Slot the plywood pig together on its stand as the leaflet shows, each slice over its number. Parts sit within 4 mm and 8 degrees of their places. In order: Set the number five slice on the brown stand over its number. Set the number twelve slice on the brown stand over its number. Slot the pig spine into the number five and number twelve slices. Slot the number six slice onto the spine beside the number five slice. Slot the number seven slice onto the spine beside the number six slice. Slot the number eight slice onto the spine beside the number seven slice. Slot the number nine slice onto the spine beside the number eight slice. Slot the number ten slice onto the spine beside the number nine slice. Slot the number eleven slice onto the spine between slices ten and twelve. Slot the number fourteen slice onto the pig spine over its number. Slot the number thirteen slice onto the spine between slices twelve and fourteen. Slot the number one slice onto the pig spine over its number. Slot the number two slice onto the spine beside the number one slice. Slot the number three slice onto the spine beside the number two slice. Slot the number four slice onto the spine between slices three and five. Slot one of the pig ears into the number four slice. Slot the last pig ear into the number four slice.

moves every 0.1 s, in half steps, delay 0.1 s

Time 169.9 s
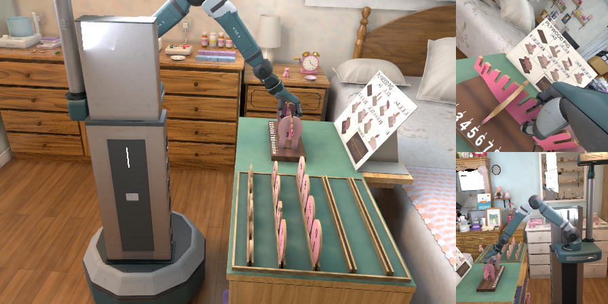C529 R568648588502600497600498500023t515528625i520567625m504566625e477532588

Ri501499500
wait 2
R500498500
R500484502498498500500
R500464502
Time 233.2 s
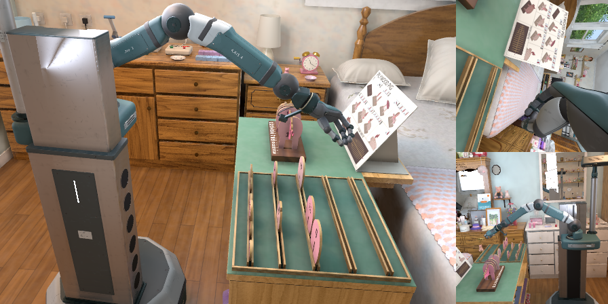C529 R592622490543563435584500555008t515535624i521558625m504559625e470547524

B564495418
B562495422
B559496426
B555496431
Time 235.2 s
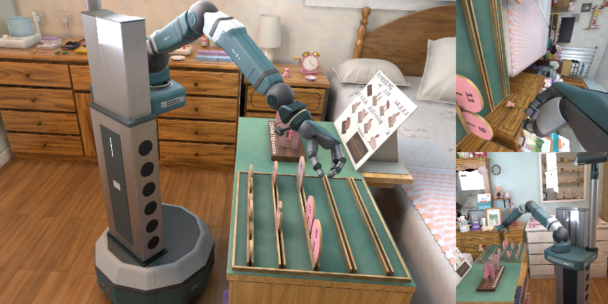C529 R569622448500563423600500500008t515535624i521558625m504559625e486547543

hold
R494518482500502500500t500494500i500506500m500505500
R488538464500504500500t500492500i500509500m500508500
R482566453500506500500
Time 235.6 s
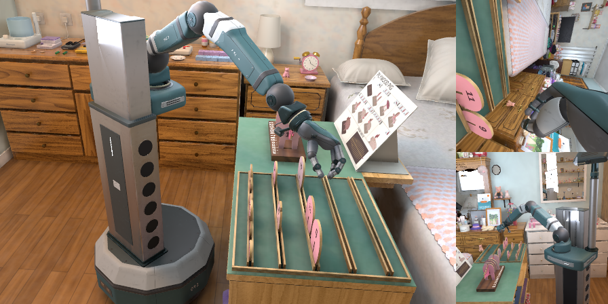C529 R569623446499563422600500499010t515534624i521559625m504560625e486548542

R480580455500506500500
R484580469
R494566485498502499500
R498536496
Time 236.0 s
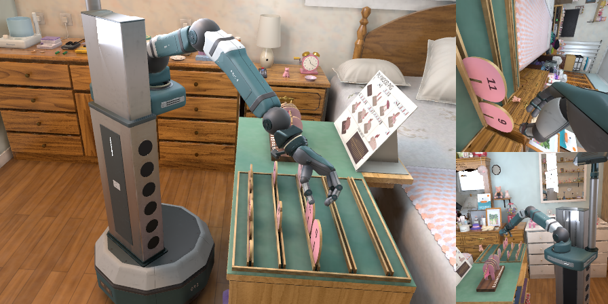C529 R565638438496563423600500495024t515528624i521567625m504566625e487559535

R497514500
hold
hold
hold
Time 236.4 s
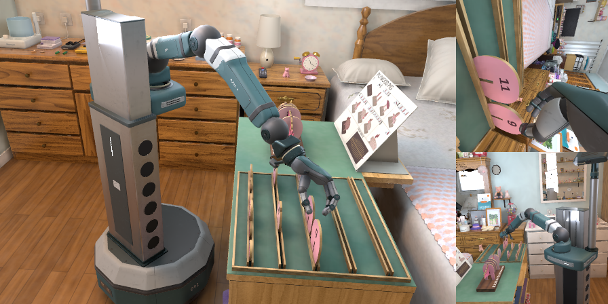C529 R565643437496563422600500494024t515527624i521567625m504567625e488563534

hold
R502498501
R503498503
hold
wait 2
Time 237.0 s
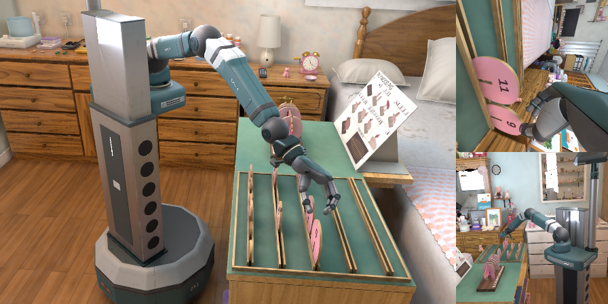C529 R565643437496563422600500495024t515527624i521567625m504567625e488562535

R500520500t500504500i500496500m500496500
R498540499
R498546499t500504500i500496500m500496500
R500536500t500503500i500496500m500496500
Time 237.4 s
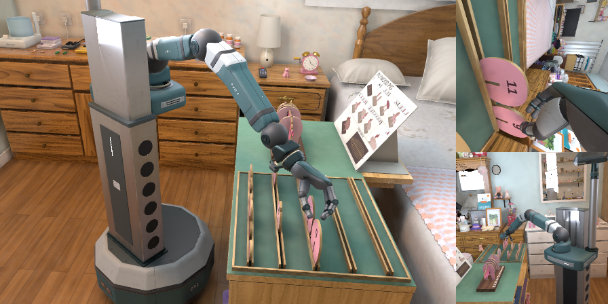C529 R565648437496563422600500495018t515530624i521564625m504563625e489565534

R499520502t500503500i500496500m500496500
R500506500t500503500i500495500m500496500
Rt500503500i500495500m500496500
Rt500504500i500495500m500496500
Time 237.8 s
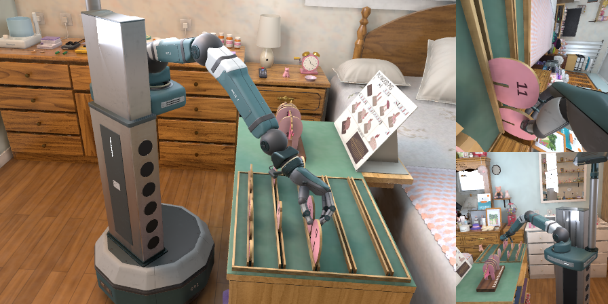C529 R565652437496563422600500495009t516534624i521559625m504558625e489568533

Ri500495500m500495500
Rt499504500i500495500m500495500
Rt499499500i500499500m500498500
Rt500506498i500497498
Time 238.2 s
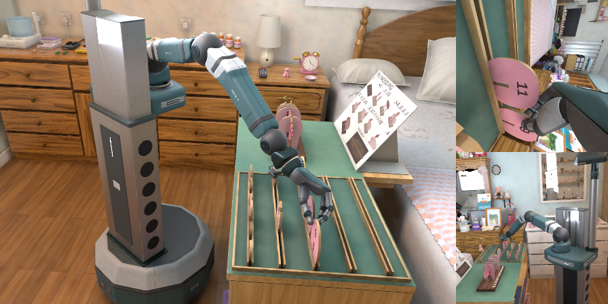C529 R565652437496563422600500495003t515536625i521554626m504554626e489568533

Rt501512496i500493497m501498498
Rt502517494i499491496m501496497
R500490500
R502478501i499490496m500495498
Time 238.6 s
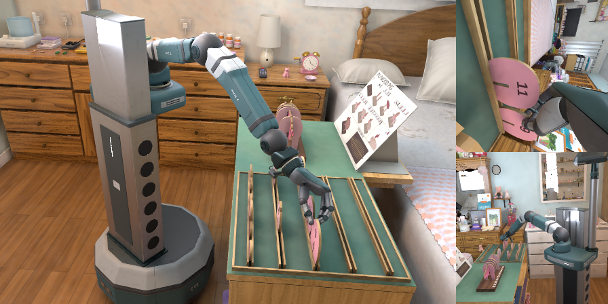C529 R565652437496563422600500495001t516538624i521554625m504554625e489568533

R500460500
R500446500
R498424499
R499408502
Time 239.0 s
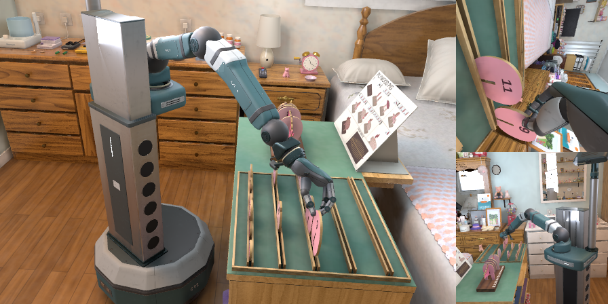C529 R565643437496563422600500495001t516538624i521554625m504554625e488563534

R500398503
R505398509500498500500
R516408531500496500500
R524422556500492500500
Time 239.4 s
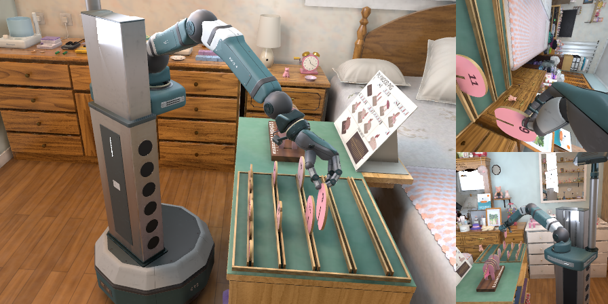C529 R566622439497563422600499496001t516538624i521554625m504554625e485552538

R531442575498490499500
R536460585498488499500
R538470589498486499500
R538470589498488499500
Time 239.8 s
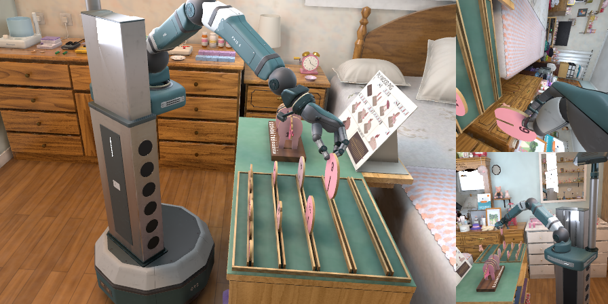C529 R573611455504562422600499504001t516538624i521554625m504554625e484541547

R534472578500488497500
R527478561501490498500
R516488537
R507494514500498500500
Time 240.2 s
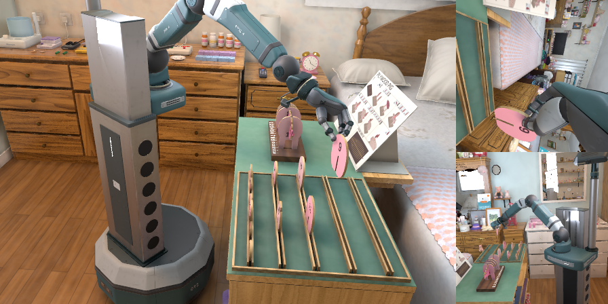C529 R579606469510562422599497511001t516538624i521554625m504554625e484534555

hold
hold
hold
B500500501
B498500504
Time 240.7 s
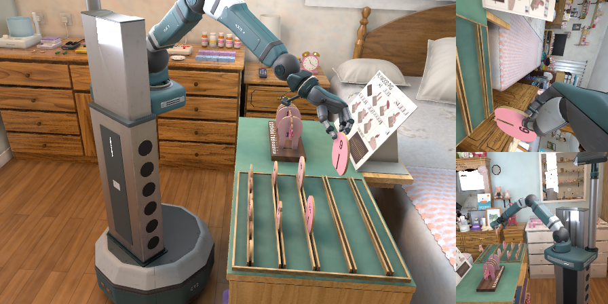C529 R580606470511562422599497512001t516538624i521554625m504554625e484534556

B493500510
B487500517
B481500522
B476500526
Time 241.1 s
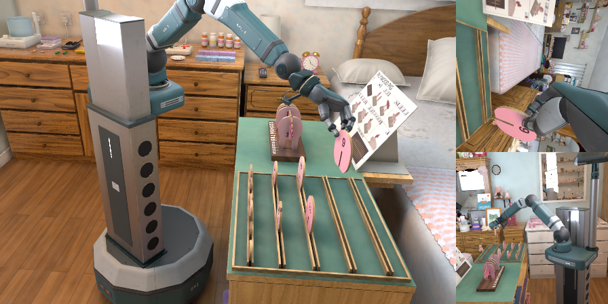C529 R583606475514562422599498516001t516538624i521554625m504554625e483534556

R499500501 B471500532
B466499538
B461499545
R500500500 B457499551
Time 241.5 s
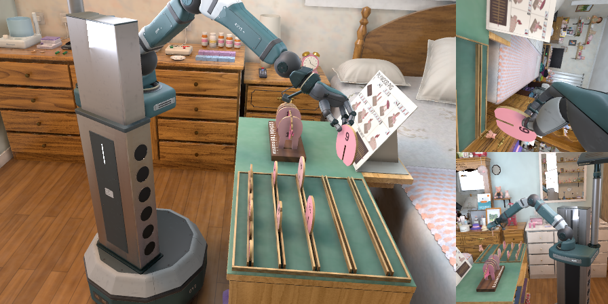C529 R587606484523562425596497527001t516538624i521554625m504554625e478533554

R500500500 B453499558
R501500502 B449498565
R501500502 B446498571
B444497575
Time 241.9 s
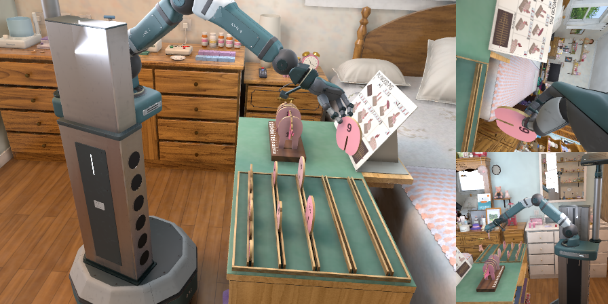C529 R590606499536562430590497544001t516538624i521554625m504554625e471533548

R501500502500500500500 B442497580
B440497583
B438496585
B437496588
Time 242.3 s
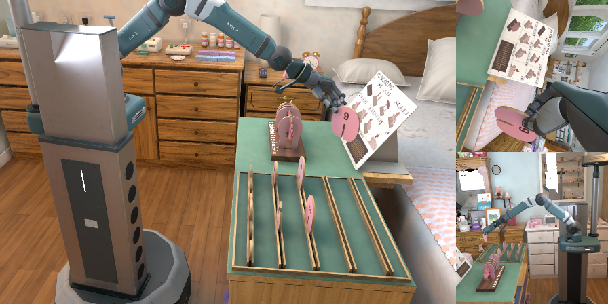C529 R591606519551562440578497563001t516538624i521554625m504554625e464533539

R500500502 B437495588
B438495587
B438495586
Rt503514495m500494497 B439495584
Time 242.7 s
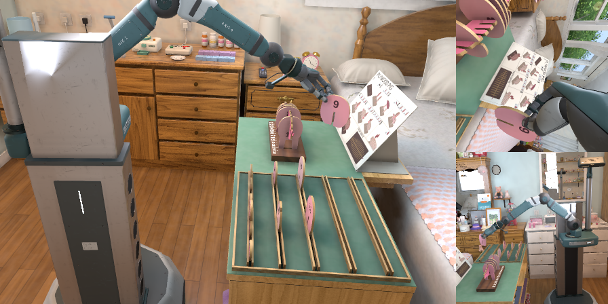C529 R586606542565562455559497581001t516538624i521554625m504554625e458533529

B441496581
B443496579
B445496575
R500500500 B449496572
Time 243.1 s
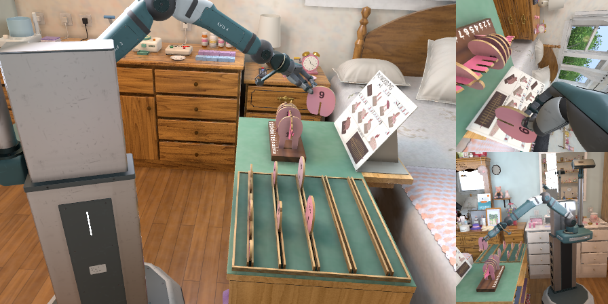C529 R577606560573562471538497592001t516538624i521554625m504553625e456533518

B452497565
B456497560
B460497554
R500500500 B465498548
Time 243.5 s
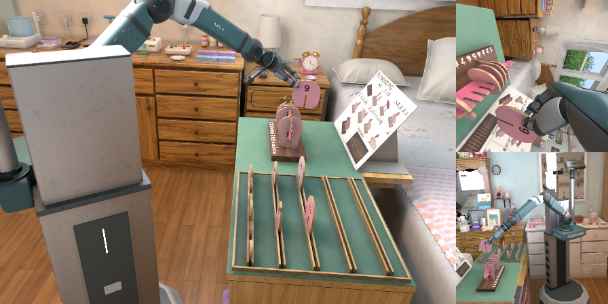C529 R567606574578562486519497598001t516538624i521554625m504553625e456533508

B470498540
R503500499 B475498533
B480499526
B486499516
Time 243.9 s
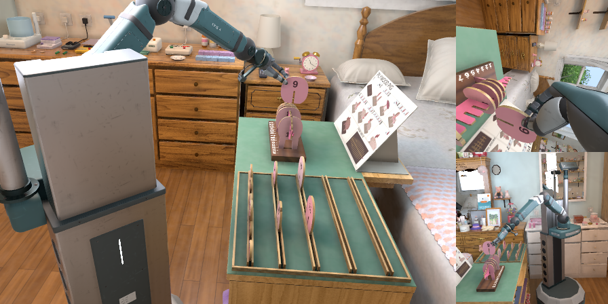C529 R558606582579562497506497600001t516538624i521554625m504553625e457533503

R500500500 B492499511
R500500500
hold
Rt501514495
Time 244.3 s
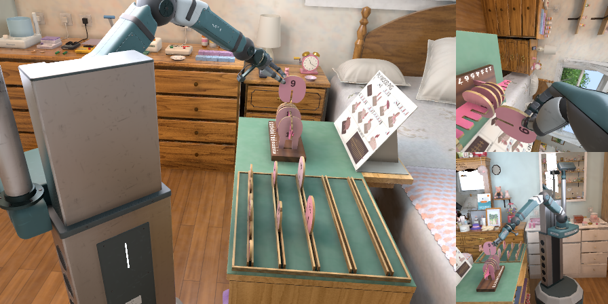C529 R557606583579562499503497600001t516538624i521554625m504553625e458534501

hold
hold
hold
hold
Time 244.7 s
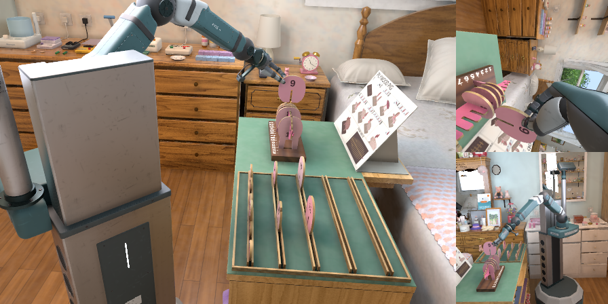C529 R556606583579562499503497600001t516538624i521554625m504553625e458534501

hold
R500502500
R502518497496498500500
R505534491492498498500
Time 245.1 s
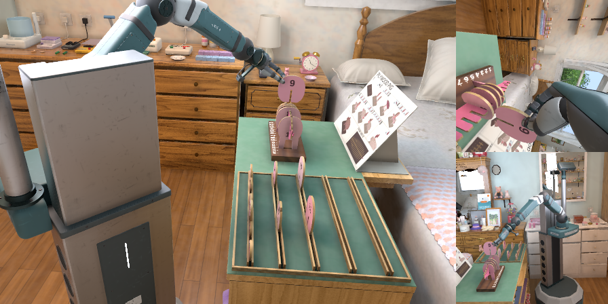C529 R556606584579562499503497600001t516538624i521554625m504553625e458534501

R505540491494498499500
R502534497
R501520498
hold
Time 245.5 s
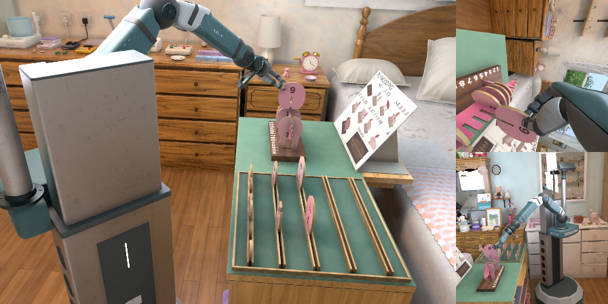C529 R557613582579561498502501600001t516538624i521554625m504553625e460536502

hold
hold
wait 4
R501502498
R501506498
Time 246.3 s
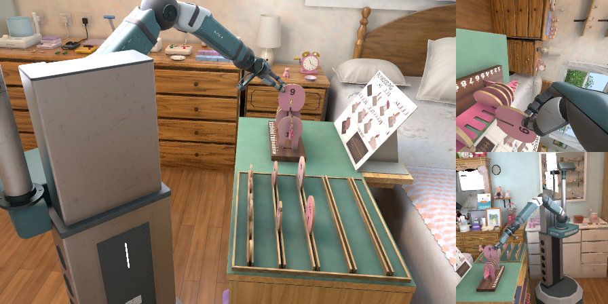C529 R557614582579561498502501600001t516538624i521554625m504553625e460537502

R499516497
R498528499
R500534500
R500534500
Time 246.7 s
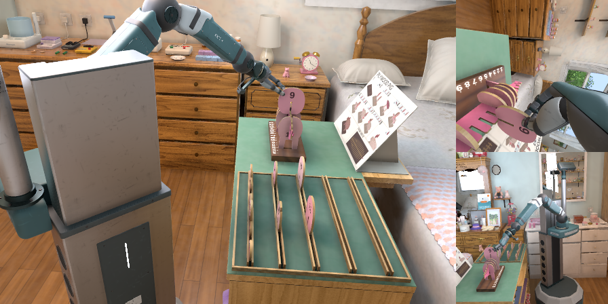C529 R557618582579561498502501600001t516538624i521554625m504553625e461538503

R500534500
R500532500
R500520500
hold
